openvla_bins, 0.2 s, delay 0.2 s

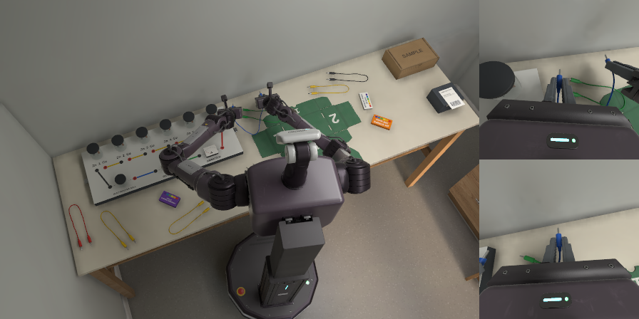R 113 -312 2045, -22 -36 91, 96 -22 14, 11. L -34 -247 2004, 11 -35 93, 98 -9 -15, 10. Base. Camera 2612, 0 -45 -89

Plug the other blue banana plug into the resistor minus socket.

115 144 108 106 101 198 0 115 130 114 115 153 63 0 128 128 128
